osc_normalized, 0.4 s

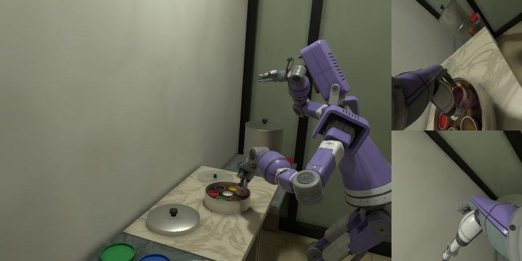R 500 -290 548, 95 25 -17, 23 -97 -12, 96, tips 15 -12 123, 21 106 124, 4 106 125, -13 107 122. L 438 192 94, 28 11 -95, -40 91 -1, 28, tips 14 -16 124, 16 -75 126, 7 -45 63, -11 -43 56. Base. Camera 98 1574 744, 37 -89 -27, -92 -39 3

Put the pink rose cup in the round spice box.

[0.000, 0.000, 0.000, 0.000, 0.000, 0.000, -1.00, 0.000, 0.000, 0.000, 0.000, 0.000, 0.000, 0.000, 0.000, 0.000, 0.000, 0.000, 0.000, -0.001, 0.003, -0.218, 0.000, 0.000, 0.000, 0.72, 0.000, 0.000, 0.000, 0.000, 0.000, 0.000, 0.000, 0.000, 0.000, 0.000, 0.000, 0.000, 0.000, 0.000, 0.000]
